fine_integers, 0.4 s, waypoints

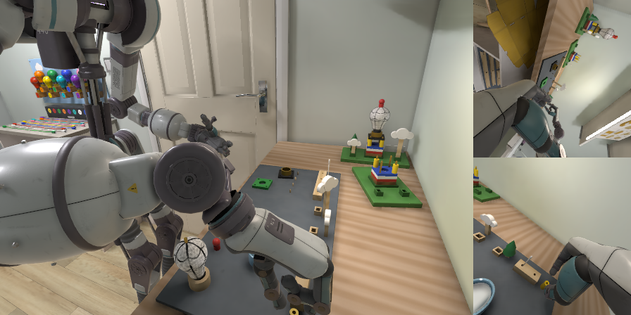R 628 -428 62, 5 0 -100, 100 -6 5, 11, tips 21 35 153, 23 81 155, 9 54 93. L 319 127 146, 30 -72 62, -69 29 66, 119, tips 21 14 152, 30 -130 154, 6 -130 154. Base. Camera 632 -689 415, -26 88 -40, 96 25 -7
62774,-42813,6235,22628,21257,493,1136,2119,3549,15307,2331,8069,15517,894,5381,9280,31865,12730,14620,9250,-798,8821,11900,2149,1371,15188,2990,-12965,15358,581,-13014,15448,0,0,0

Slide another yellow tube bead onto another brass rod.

62729,-42728,3391,22631,21266,485,1076,2125,3556,15308,2338,8107,15521,893,5384,9295,31858,12725,14590,9253,-793,8818,11900,2152,1355,15194,2992,-12968,15357,582,-13018,15446,-5,-5,-3
